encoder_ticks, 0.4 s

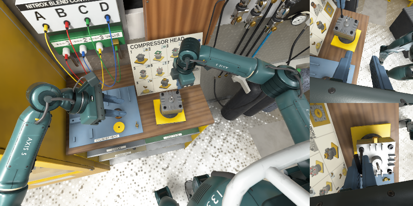R joints 88 13 -81 75 -93 97 151, 518 -29 202, 0 1 -100, -100 0 0, 5. L joints 86 70 -68 104 -50 81 -53, 419 220 328, -1 -71 -71, -100 2 -1, 34. Torso joints 482. Base. Camera 190 168 807, 41 -11 -91, -26 -97 0
3055,2201,1121,2898,985,3151,3765,5,3032,2839,1279,3232,1478,2974,1445,34,482,0,0,2048

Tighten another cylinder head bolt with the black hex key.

3058,2201,1123,2898,987,3154,3776,0,3032,2839,1279,3232,1478,2974,1445,34,482,0,0,2048
